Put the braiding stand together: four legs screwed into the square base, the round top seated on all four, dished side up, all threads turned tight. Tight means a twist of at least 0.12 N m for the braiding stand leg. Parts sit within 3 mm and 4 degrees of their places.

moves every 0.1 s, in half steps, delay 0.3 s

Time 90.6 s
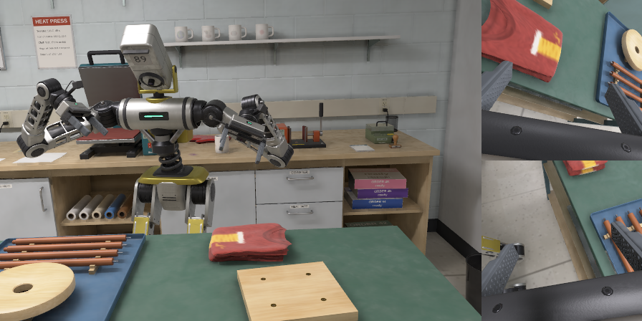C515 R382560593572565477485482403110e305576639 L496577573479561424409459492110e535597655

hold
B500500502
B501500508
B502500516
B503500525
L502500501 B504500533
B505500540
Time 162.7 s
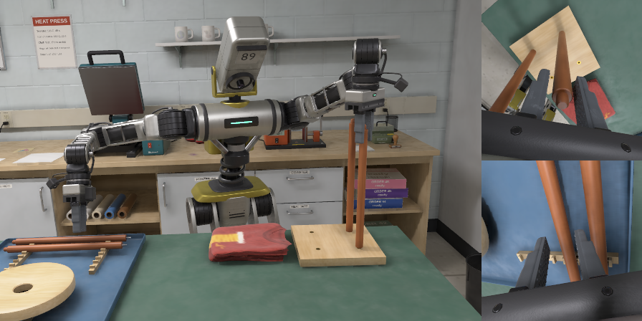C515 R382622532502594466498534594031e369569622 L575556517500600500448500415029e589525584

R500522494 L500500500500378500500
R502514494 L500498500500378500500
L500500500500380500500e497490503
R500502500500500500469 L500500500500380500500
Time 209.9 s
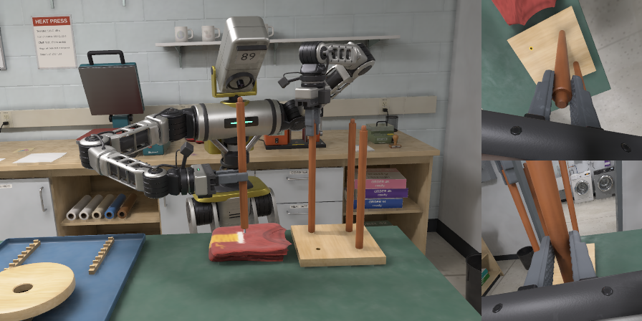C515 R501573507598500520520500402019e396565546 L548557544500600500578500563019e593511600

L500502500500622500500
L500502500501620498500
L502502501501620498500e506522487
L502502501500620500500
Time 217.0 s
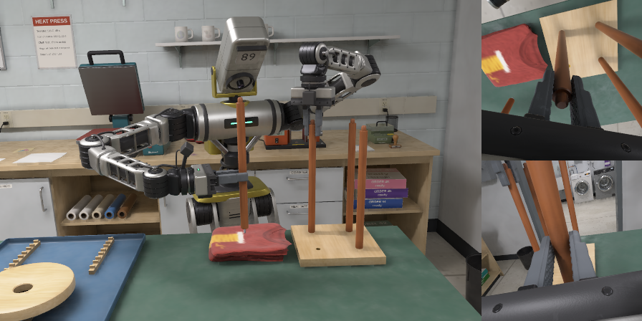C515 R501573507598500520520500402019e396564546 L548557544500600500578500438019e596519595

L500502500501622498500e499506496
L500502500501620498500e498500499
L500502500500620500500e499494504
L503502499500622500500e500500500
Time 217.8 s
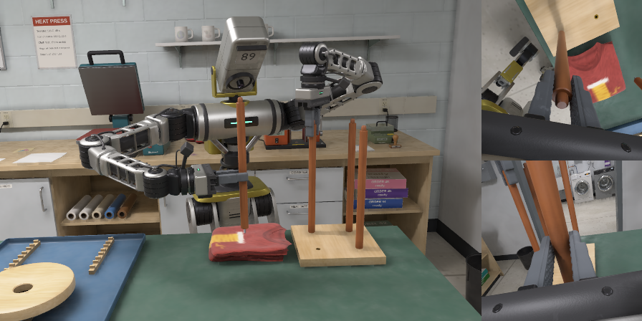C515 R501573507598500520520500402019e396565546 L548557544500600500422500437019e597523593

L501502498500614500510
L500502500498572499500
hold
L500498500500504500500
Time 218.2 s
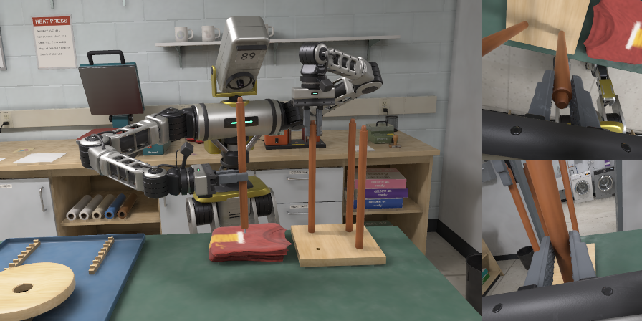C515 R501573507598500520520500402019e396564546 L548557544500600500401500510019e597522593

hold
L500500500
hold
hold
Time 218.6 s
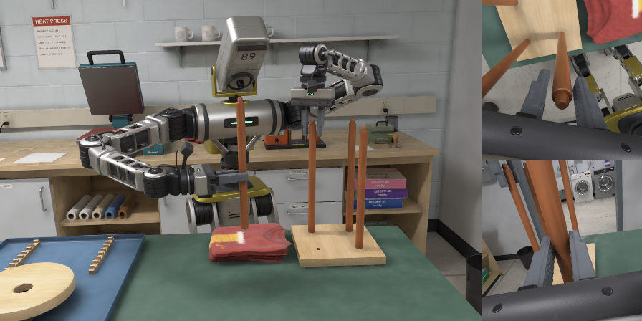C515 R501573507598500520520500402019e396564546 L548557544500600500409500541029e597524592

hold
L500500500500450500500e498486508
L500500500500400500500
L500498500500380500500e495476515
L500500500500380500500
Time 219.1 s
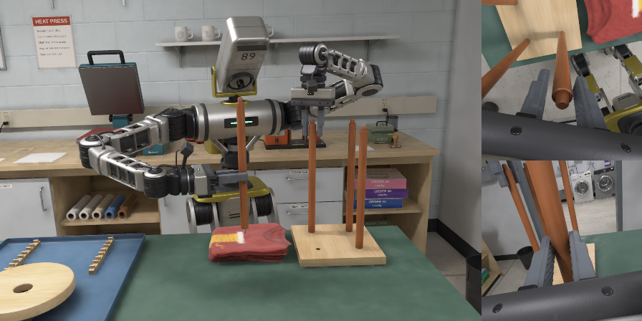C515 R501573507598500520520500402019e396564546 L548557544500600500407500538029e597524592

L500500500500380500500e493476515
L500500500500378500500
L500498500500378500500e491474514
L500500500500380500500
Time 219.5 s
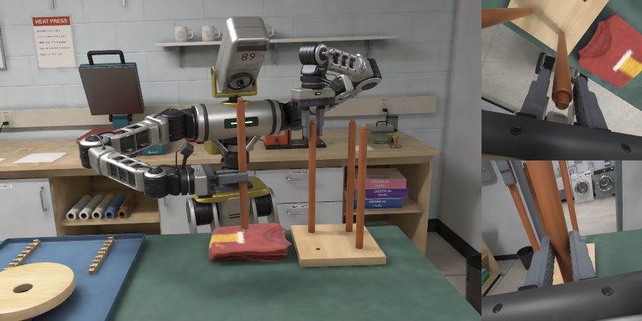C515 R501573507598500520520500402019e396565546 L548557544500600500412500453029e596520595

L500500500500380500500e489472515
L500500500500378500500
L500498500500378500500e486472517
L500500500500380500500
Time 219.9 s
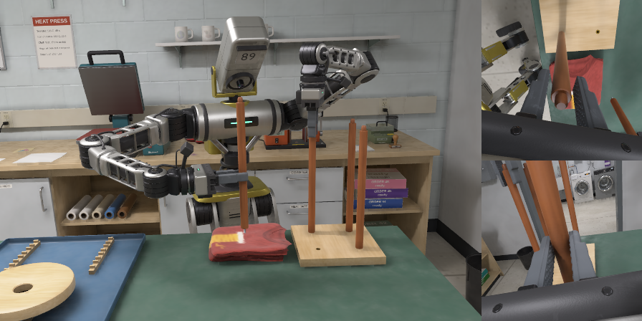C515 R501573507598500520520500402019e396564546 L548557544500600500493500400029e594513598

L500500500500380500500e482472517
L500500500500380500500
L500498500500380500500e479470518
L500500500500378500500e486478512
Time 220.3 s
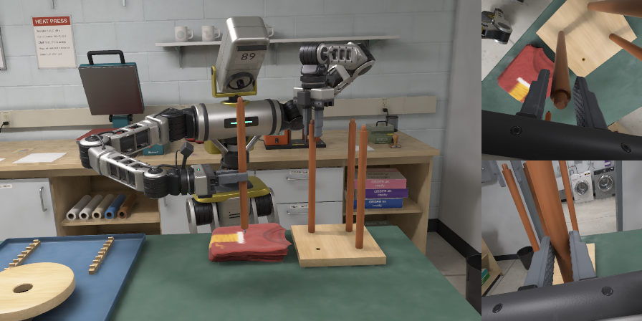C515 R501573507598500520520500402019e396565546 L548557544500600500574500432029e591507602

L500500500500378500500e491488508
L500500500500388500471e499500502
L500500500500430500500
L500500500500474500500
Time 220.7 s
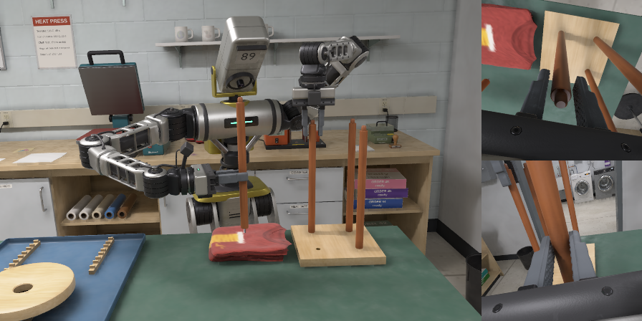C515 R501573507598500520520500402019e396564546 L548557544500600500600500505029e588503604

hold
hold
hold
L500502500500550500500
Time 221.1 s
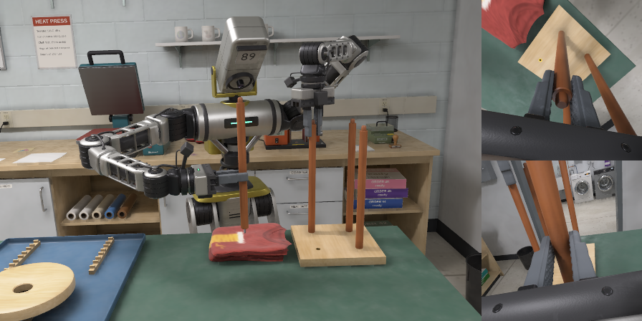C515 R501573507598500520520500402019e396565546 L548557544500600500589500546019e587503604

L500502500500600500500
L500504500500620500500e522530484
L500504500500620500500
L500506500500620500500e518528485
L502506501500622500500
